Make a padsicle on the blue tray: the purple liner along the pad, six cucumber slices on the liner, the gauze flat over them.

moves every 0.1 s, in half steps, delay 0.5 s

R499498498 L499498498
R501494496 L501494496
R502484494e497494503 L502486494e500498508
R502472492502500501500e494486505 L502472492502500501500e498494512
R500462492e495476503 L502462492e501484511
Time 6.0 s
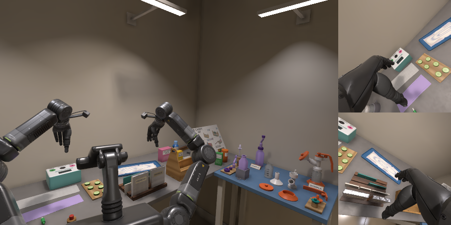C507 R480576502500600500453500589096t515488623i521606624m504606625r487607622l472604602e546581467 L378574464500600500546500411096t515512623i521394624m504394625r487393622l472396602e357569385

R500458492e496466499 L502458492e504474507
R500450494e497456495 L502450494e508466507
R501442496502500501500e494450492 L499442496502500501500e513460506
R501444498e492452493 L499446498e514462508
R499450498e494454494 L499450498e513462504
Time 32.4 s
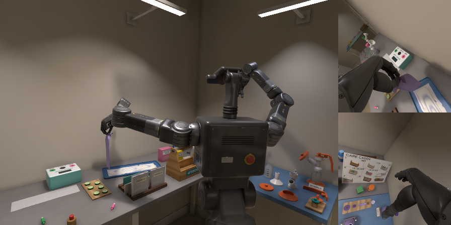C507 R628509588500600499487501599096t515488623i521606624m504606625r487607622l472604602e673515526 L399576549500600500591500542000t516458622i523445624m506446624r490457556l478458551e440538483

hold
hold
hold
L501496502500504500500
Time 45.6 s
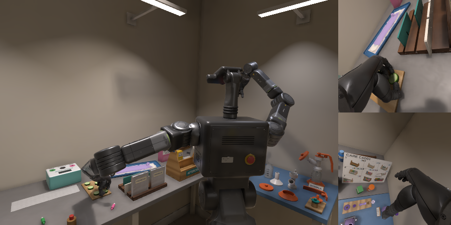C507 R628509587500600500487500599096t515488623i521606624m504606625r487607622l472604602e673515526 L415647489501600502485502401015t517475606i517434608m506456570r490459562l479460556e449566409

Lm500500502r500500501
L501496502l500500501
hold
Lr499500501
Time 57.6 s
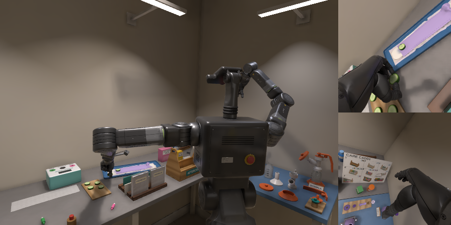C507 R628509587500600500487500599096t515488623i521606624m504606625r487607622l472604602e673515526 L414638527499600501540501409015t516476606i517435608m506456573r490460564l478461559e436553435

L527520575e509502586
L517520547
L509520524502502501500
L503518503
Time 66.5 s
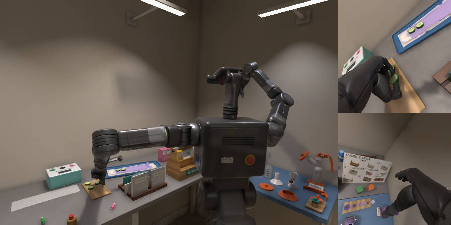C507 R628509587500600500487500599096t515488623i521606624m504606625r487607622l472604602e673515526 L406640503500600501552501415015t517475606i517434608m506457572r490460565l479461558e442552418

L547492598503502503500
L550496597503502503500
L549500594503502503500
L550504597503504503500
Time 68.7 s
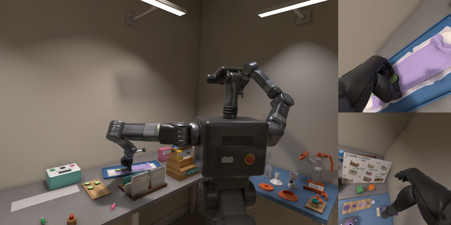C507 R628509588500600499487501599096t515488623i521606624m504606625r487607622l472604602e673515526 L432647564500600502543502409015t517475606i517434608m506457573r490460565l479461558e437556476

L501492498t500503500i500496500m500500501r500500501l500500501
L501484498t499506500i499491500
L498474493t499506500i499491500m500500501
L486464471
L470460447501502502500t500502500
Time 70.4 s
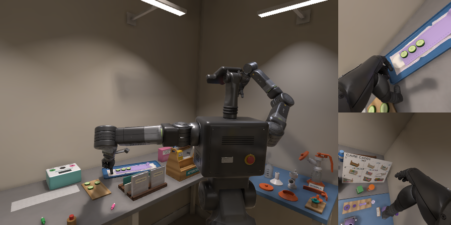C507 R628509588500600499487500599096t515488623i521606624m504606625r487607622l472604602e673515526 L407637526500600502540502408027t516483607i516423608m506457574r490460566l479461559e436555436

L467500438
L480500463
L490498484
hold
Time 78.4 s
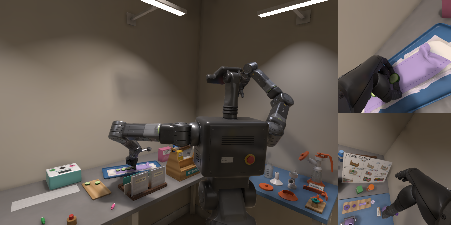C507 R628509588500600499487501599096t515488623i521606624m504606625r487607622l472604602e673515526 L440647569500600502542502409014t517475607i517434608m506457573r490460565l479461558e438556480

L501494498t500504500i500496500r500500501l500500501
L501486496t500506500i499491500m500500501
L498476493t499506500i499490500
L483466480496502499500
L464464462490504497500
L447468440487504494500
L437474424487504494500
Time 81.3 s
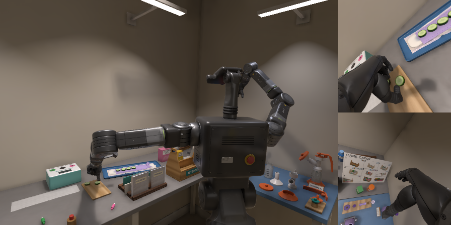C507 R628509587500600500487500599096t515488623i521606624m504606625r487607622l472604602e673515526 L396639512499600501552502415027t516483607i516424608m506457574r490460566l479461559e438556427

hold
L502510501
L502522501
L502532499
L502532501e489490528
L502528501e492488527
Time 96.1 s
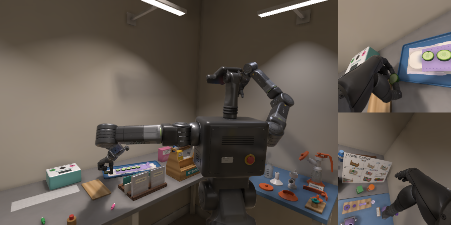C507 R628509588500600500487500599096t515488623i521606624m504606625r487607622l472604602e673515526 L406638531496600503584505446015t517475606i517434608m507457573r490459564l479461559e434553446

L585504576499528498500e510498578
L587506577500528500500
L586512574500526500500
L584516574500526500500
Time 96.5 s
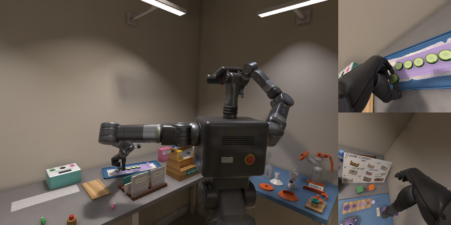C507 R628509588500600500487500599096t515488623i521606624m504606625r487607622l472604602e673515526 L426638549498600502570503428015t517475606i517434608m507457573r490459565l479461559e434554460

L573518564502522501500
L560520552502518501500
L534520531502512501500e518506543
L519522514e511506524
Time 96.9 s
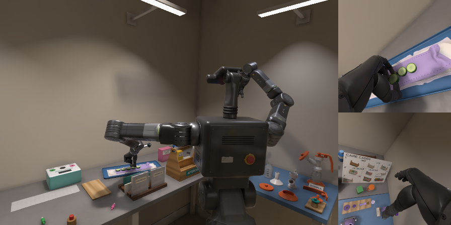C507 R628509588500600499487501599096t515488623i521606624m504606625r487607622l472604602e673515526 L443640565499600501554501416015t517475606i517434608m507457573r490459565l479461559e437554476

L506516502
L501508498
hold
hold
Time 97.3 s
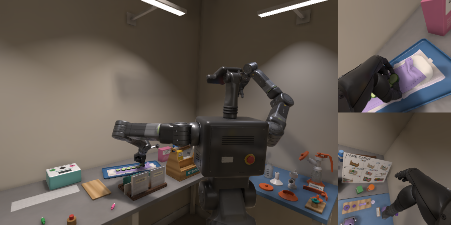C507 R628509588500600499487501599096t515488623i521606624m504606625r487607622l472604602e673515526 L455644575499600501544502410015t517475606i517434608m507457573r490459565l479461559e440557486

L502498499
Lt500501500
L501496498t500502500i500498500
L501492498t499505501i499493500m500499501l500500501
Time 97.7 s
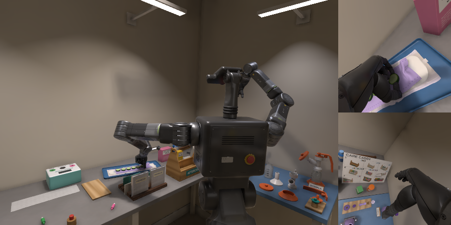C507 R628509588500600500487500599096t515488623i521606624m504606625r487607622l472604602e673515526 L456647576499600502542502409015t517475606i517434608m507457573r490459565l479461559e442558490

L501482498t499506500i499490499r500500501
L501470498t499505500i499491499
L501448498t500503500
L501432498
L501434498
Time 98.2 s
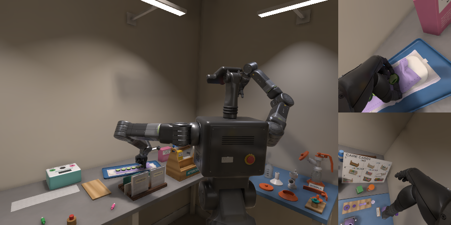C507 R628509588500600499487501599096t515488623i521606624m504606625r487607622l472604602e673515526 L456647576499600502542502409017t517477606i517433608m507457573r490459565l479461559e442558490

L501454498
L502476499
hold
hold
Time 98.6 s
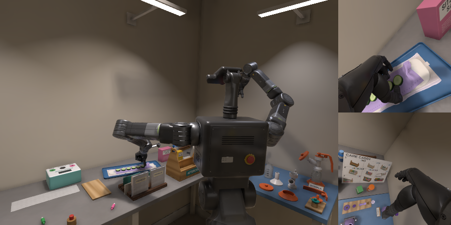C507 R628509588500600499487501599096t515488623i521606624m504606625r487607622l472604602e673515526 L456640576499600502543502410028t516483607i516423607m507456574r490459566l479461560e441556488

L501498498
hold
hold
hold
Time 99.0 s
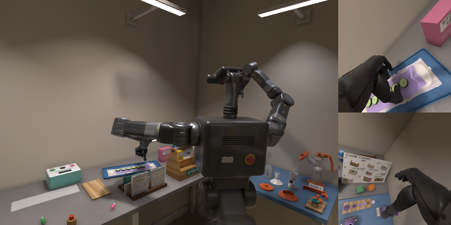C507 R628509588500600499487500599096t515488623i521606624m504606625r487607622l472604602e673515526 L456632576499600502542502409029t516483607i516423607m507456574r490459566l479461560e440552485

L501498496
L499498496
hold
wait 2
Lt500501501i500499503m500500501
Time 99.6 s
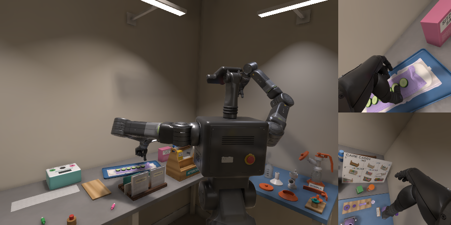C507 R628509588500600499487501599096t515488623i521606624m504606625r487607622l472604602e673515526 L456632576499600502542502409029t516483607i516423607m507456574r490459566l479461560e440552485

Lt501504508i500493511m499500512
Lt502514515i502483516m498487534
Lt498523515i505477513m499456547
Lt498523508m501443536
Lt499513501i506494501m502458514
Lt500506498i504497499m501476501
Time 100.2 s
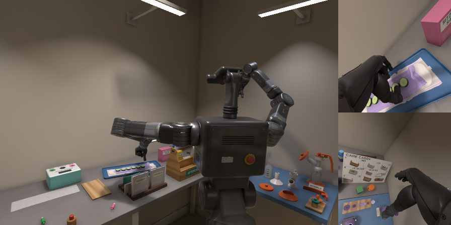C507 R628509588500600499487501599096t515488623i521606624m504606625r487607622l472604602e673515526 L456632576499600502542502409031t516485609i516420612m506457578r490459566l479461560e440552484

Lt500502499
hold
hold
L494498492500496500500t500490502i500503500m500505500
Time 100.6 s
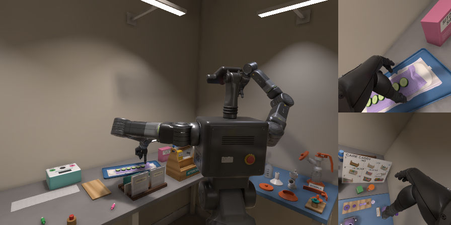C507 R628509588500600499487501599096t515488623i521606624m504606625r487607622l472604602e673515526 L456632576499600502542502409095t515510624i521397625m506404626r490459566l479461560e440552485

L484498483500490500500t500485502i500508500m500510500e495494488
L468498469498480499500t500484501i500508500m500512500e492494479
L452498458498474499500t500489500i500506499m500512500e489498467
L441500446500466500500t499490500i500508499m500512500e487502460
L435498440500462500500t499488500i500509500m500512500
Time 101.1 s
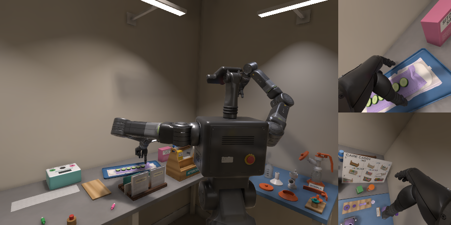C507 R628509588500600499487501599096t515488623i521606624m504606625r487607622l472604602e673515526 L456632576499600502543502410096t515511623i524398625m506394625r490459566l479461560e439552484

L433498438500462500500t500487500i500510500m500512500
L433496440498462499500t500490500i500511500m500512500
L435498438498462499500t500491500i500511500m500512500
L435496438498460499500t500498500i500511500m500505500
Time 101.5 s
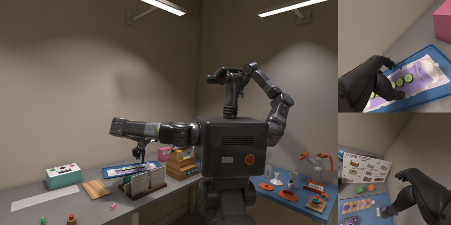C507 R629509588500600499487501599096t515488623i521606624m504606625r487607622l472604602e673515526 L448632569499600501555501417070t515493625i523408626m506409625r490459566l479461560e437552478

L438496437500460500500t500497500i500506500m500505500
L438494437500460500500t500498499i500502499m500502499
L438494435500460500500t501491498i500504499m500506499r500500498l500500498
L438492435500460500500t500499500i500501500m500501500r500501500l501500500
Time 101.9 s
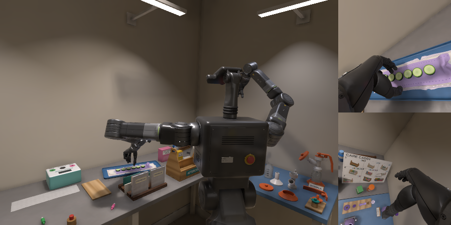C507 R628509588500600499487501599096t515488623i521606624m504606625r487607622l472604602e673515526 L434632557500600501575501434041t515480625i523422626m506425625r490459566l479461560e435552469

L440494436500462500500l500500501
L442494436498462499500r500500501l500500501
L440494438498460499500
L441494440500462500500
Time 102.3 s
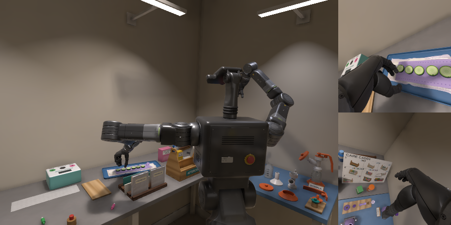C507 R628509588500600499487501599096t515488623i521606624m504606625r487607622l472604602e673515526 L421632545500600501591500458030t515475624i523430625m506431625r490459566l479461560e434553460

L437496439500460500500
L437498439500460500500
L435498440498460501500
L433500444499462502500
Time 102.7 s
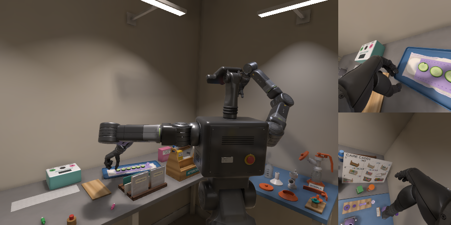C507 R628509588500600500487500599096t515488623i521606624m504606625r487607622l472604602e673515526 L409631532501600500599500484028t515475624i523431626m506432625r490460566l479461560e434553453

L429504445499462502500
L429506445500462500500
L426506446500460500500
L426508448500460500500
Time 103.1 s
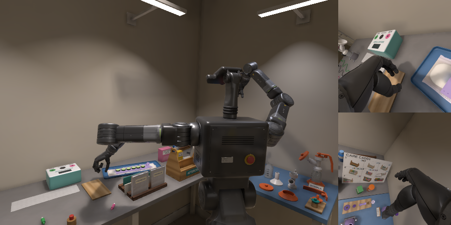C507 R628509588500600500487500599096t515488623i521606624m504606625r487607622l472604602e673515526 L397631522501600501600499508028t515475625i523431626m506432625r490460566l479461560e434553450

L432508454499464502500
L439508459498470501500e500502542
L455504470499478502500e499500537
L472500483499486502500
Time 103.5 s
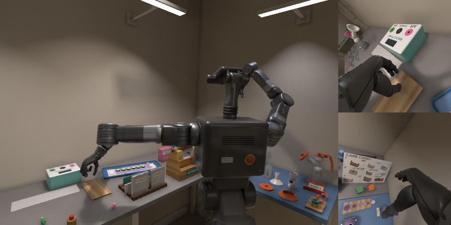C507 R628509588500600500487500599096t515488623i521606624m504606625r487607622l472604602e673515526 L383632510501600500594499534028t515475625i523431626m506432625r490460566l479461560e434553450

L490498491499492502500
hold
L502496499
hold
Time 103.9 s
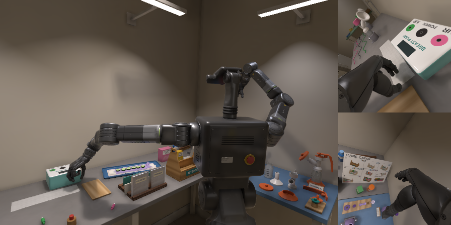C507 R628509588500600500487500599096t515488623i521606624m504606625r487607622l472604602e673515526 L367634500501600500581499559028t515475625i523431626m506432625r490460566l479461560e434554459

hold
hold
L502498501
hold
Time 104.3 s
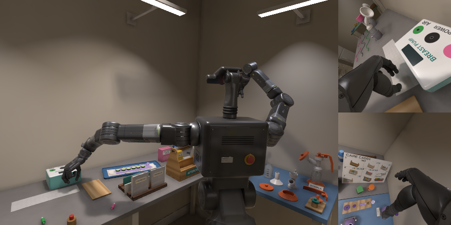C507 R628509588500600500487500599096t515488623i521606624m504606625r487607622l472604602e673516526 L365635498500600500578500563028t515475625i523431626m506432625r490460566l479461560e434554460

L502498501
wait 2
L502506501
L504518501
L504530501
L502536501500498500500
L502536501
L502530501
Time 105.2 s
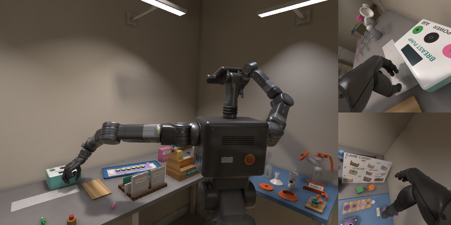C507 R628509588500600500487500599096t515488623i521606624m504606625r487607622l472604602e673516526 L365635499500600500578500563028t515475625i523431626m506432625r490460566l479461560e434554461

L502522501
L502516499
L502508501
hold
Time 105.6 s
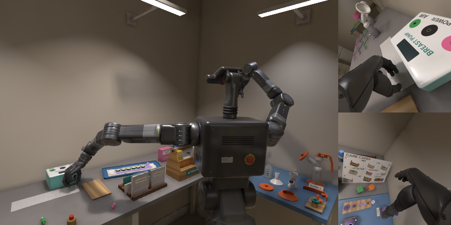C507 R628509588500600500487500599096t515488623i521606624m504606625r487607622l472604602e673516526 L365643499500600500577500563028t515475625i523431626m506432625r490460566l479461560e435557466

hold
hold
Lt500495500i500505500m500505500
hold
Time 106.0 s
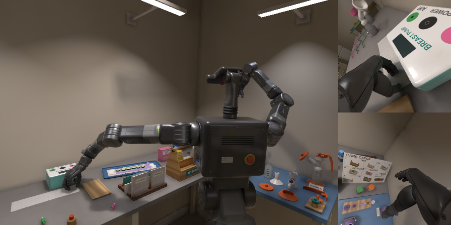C507 R629509588500600500487500599096t515488623i521606624m504606625r487607622l472604602e673516526 L365646499500600500577500564028t515475624i523431625m506432625r490460566l479461560e435559468

Lt501494500i500505500m500505500
Lt501494500i500505500m500505500
Lt501494500i500505500m500505500
Lt501493500i500506500m500505500
L499508496t501492499i500506500m500505500
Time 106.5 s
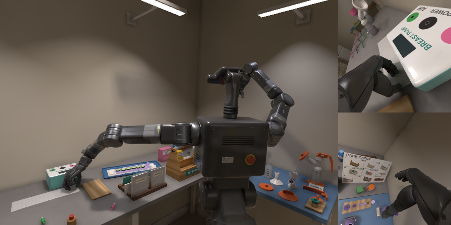C507 R629509587500600500487500599096t515488623i521606624m504606625r487607622l472604602e673515526 L365646499500600500577500563024t514474625i523434626m506435625r490460566l479461560e435559468

Lt501491499i500506500m500505500
Lt501490499i500506500m500505500
Li500506500m500505500
Lt501489499i500507499m500505500
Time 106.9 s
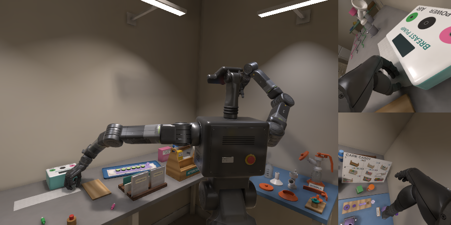C507 R629509588500600500487500599096t515488623i521606624m504606625r487607622l472604602e673515526 L365646500500600501577500563017t514471625i523439626m506440625r490460566l479461560e435559468

Lt501488498i500506498m500505499
Lt501487499m500505500
Lt501488499
Lt501487498
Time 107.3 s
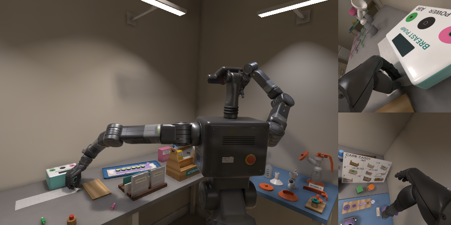C507 R629509588500600499487500599096t515488623i521606624m504606625r487607622l472604602e673515526 L365645500500600501577499563006t514469626i524447626m506447626r490460566l479461560e435559468

Lt501485496i499503499m500504498r500500499l500500499
Lt502481495i498505499m500506497r500500497l500500497
Lt502480494l501500497
L499508496r500500497
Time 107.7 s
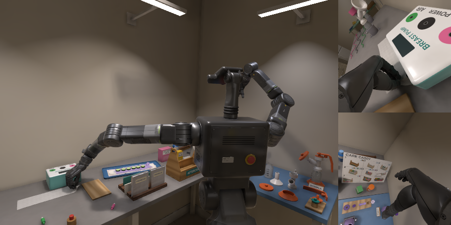C507 R629509588500600500487500599096t515488623i521606624m504606625r487607622l472604602e673515526 L365645500500600501577499563000t514465627i524452625m506451626r490460566l479461560e435559468

L499506496i498504498r500500497l501499497
L499504496r500500497
Lr500500497l500500498
L499504496r500500497l500500498
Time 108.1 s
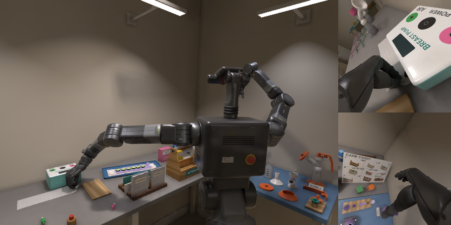C507 R629509588500600500487500599096t515488623i521606624m504606625r487607622l472604602e673515526 L365645500500600501577499563000t515464627i524453625m507452626r490460564l478461558e435559468

Ll500500498
Lr500499498l500499498
hold
Lr499499499l500499499
